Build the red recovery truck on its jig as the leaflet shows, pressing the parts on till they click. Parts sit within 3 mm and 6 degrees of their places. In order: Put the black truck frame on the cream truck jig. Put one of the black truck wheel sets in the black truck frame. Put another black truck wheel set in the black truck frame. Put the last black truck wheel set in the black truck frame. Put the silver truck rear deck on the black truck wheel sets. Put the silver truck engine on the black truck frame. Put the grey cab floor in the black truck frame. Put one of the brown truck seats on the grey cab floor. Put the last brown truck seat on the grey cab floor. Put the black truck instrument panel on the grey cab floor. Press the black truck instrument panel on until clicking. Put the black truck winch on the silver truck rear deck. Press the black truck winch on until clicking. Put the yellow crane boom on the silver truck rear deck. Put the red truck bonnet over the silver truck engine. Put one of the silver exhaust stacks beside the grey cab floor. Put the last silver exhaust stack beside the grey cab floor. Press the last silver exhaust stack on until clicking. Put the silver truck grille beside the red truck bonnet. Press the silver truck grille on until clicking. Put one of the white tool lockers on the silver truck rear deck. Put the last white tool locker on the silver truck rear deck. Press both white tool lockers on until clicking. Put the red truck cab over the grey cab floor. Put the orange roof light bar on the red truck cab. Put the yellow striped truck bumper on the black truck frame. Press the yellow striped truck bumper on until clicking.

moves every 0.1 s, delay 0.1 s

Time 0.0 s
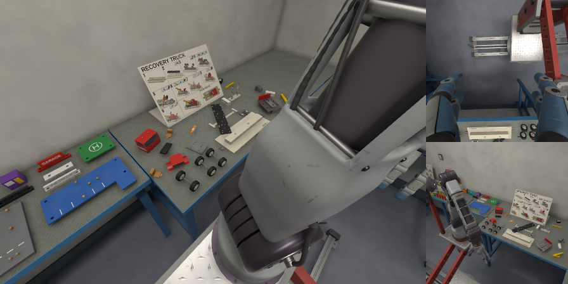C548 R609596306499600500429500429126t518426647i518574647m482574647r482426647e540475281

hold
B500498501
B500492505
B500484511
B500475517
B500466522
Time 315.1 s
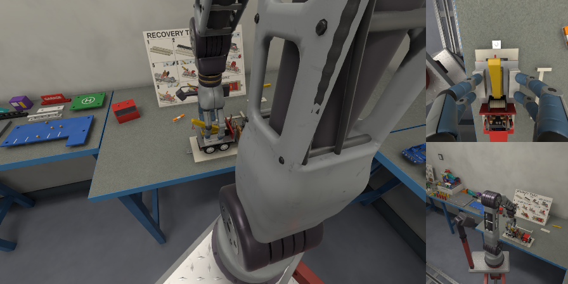C548 R495598349500600498475502597071t519461649i518547647m482548647r482449647e514472283

R500478500t500480496i500504499m500504499r500503500
R500466500t499497498i500493501m500489502r500504500
R491462504501503500500i500491502m500486503r500498500
R479462511500509500500i500497501m500494502r500495500
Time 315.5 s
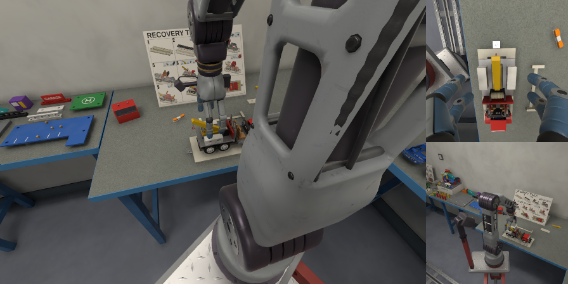C548 R495589349500600499475501597104t519439646i518559645m482561645r482448646e516472277

R463471519500514500500i500500501
R451485524500518500500
R442496527500521500500
R440500529500522501500
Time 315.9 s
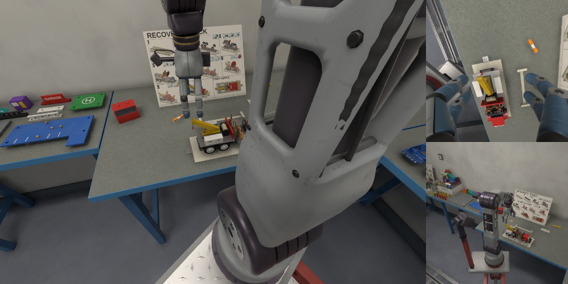C548 R479579357501600500496501600099t518443646i518558646m482558646r482443646e514472279

R440500529500523501500
R441500529500524501500
R440501529500525501500
R441501529500526501500
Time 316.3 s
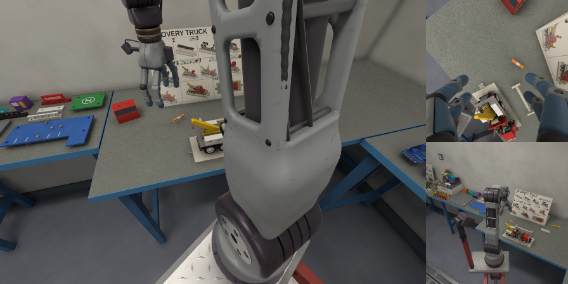C548 R455579369501600499528501596099t518443646i518558647m482558646r482443646e503475296

R441502529500526501500
R441503529501525501500
R441508528501524500500
R442512528501523500500
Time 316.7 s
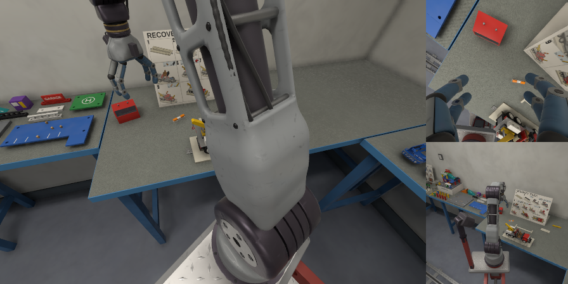C548 R431580381501600499560500580099t518443646i518558647m482558646r482443646e488483310

R448522525500522501500
R456532521500520501500
R468538515500516501500
R480538510501512501500
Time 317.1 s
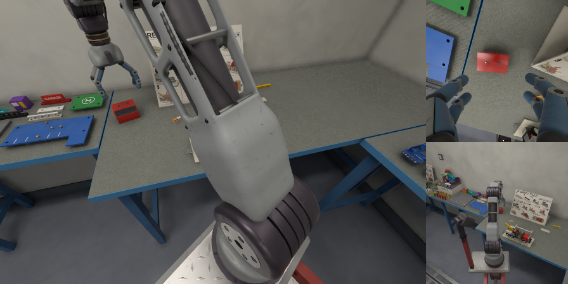C548 R411590390501600499581500559099t518443646i518558647m482558646r482443646e472496323

R490531506501508501500
R495525503
R498515501500502500500
hold
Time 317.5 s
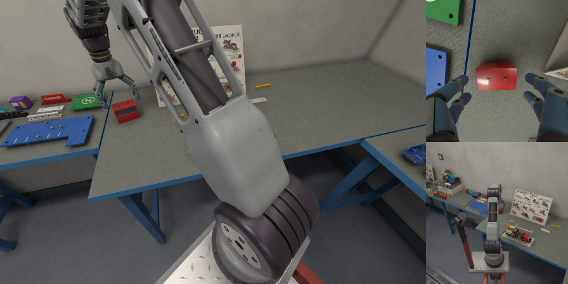C548 R407602392500600499586500551099t518443646i518558647m482558646r482443646e466503328

hold
R501500500
hold
hold
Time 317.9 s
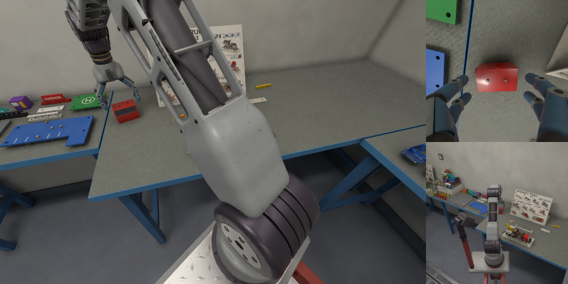C548 R407603392500600499587500550099t518443646i518558647m482558646r482443646e466504329

hold
R499502501
R499505501
R499510501
R500513500
R500516500
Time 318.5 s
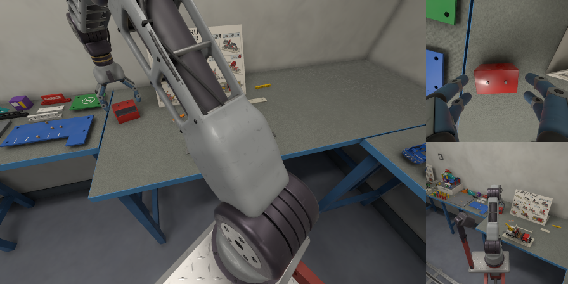C548 R407604393500600499587500550099t518443646i518558647m482558646r482443646e465504329

R500516500
R500516500
R501515499
R500513499
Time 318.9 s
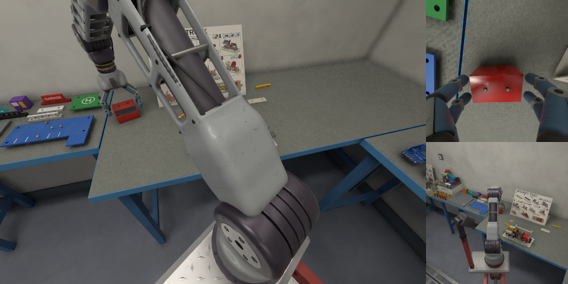C548 R407611393500600499587500550099t518443646i518558647m482558646r482443646e464506331

R500510500
R500506500
R500504500
hold
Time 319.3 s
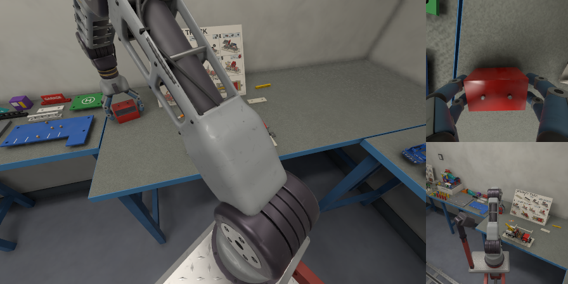C548 R407615392501600499587500550099t518443646i518558647m482558646r482443646e463508332

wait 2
Rt500502500i500498500m500498500r500502500
Rt500505500i500495500m500494500r500505500
Ri500495500
Rt500504500i500495500m500494500r500506500
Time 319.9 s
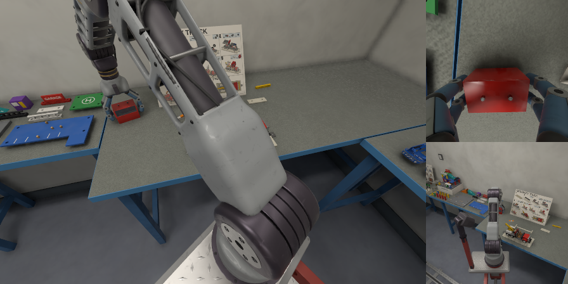C548 R407615392500600499587500550095t518444646i518556646m482556646r482444646e463508332

Ri500495500m500494500r500506500
Ri500495500m500494500r500505500
Rt500502500i500495500m500494500r500506500
Rt500503500i500495500m500499500r500501500
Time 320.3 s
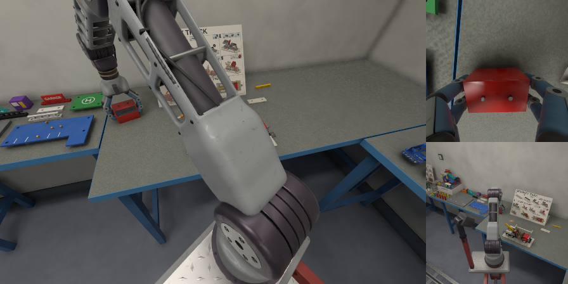C548 R407615392500600499587500550085t518448646i518550646m482550646r482450646e463508332

Rt500504500i500499500
Rt500500501i500498500m500498500r500502500
Rt500514500i500478499m500477499r500523499
Rt500528497i500457492m500457492r500543492
Rt500539492i500445483m500444483r500556483
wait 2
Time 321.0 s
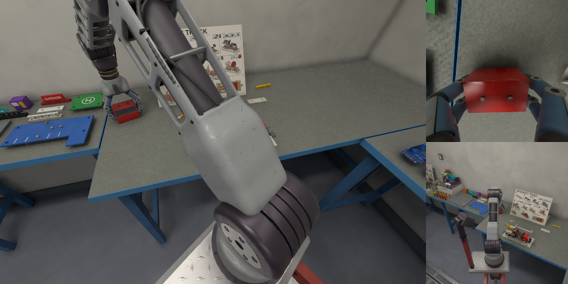C548 R407615392501600499587500550079t518452647i518547647m482547646r482452646e463508332

hold
R500492500
R501484500
R506474498501498501500
R515470496500496500500
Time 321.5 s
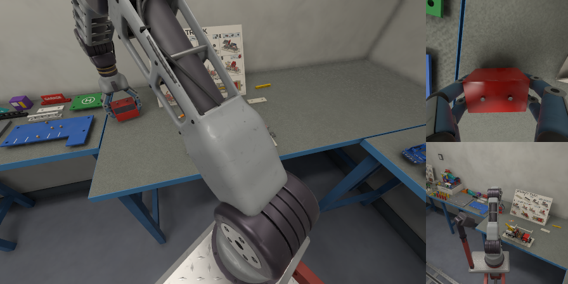C548 R407612392500600499586500550079t518452647i518547647m482547646r482452646e463507331

R531472491500492500500
R545479487500488500500
R556484482500484500500
R559486481500482500500
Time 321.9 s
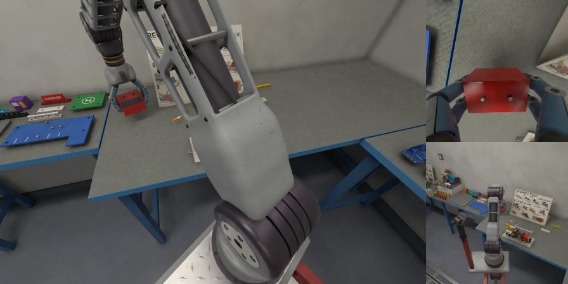C548 R421602388500600500579500561079t518452647i518547647m482547646r482452646e472497325

R561486481500481499500
R561485482500480499500
R560485482499479499500
R560485482499478499500
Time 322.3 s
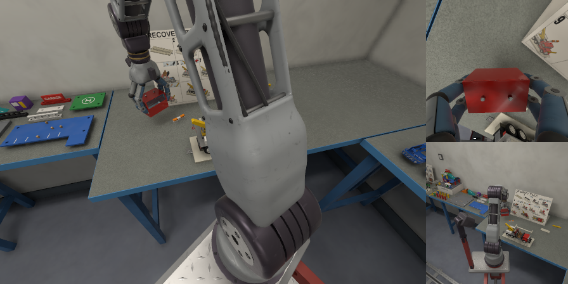C548 R445596380500600500560500580079t518452647i518547647m482547646r482452646e488485315

R560485481500478499500
R561484481500478499500
R561484482500478499500
R561484482499478499500
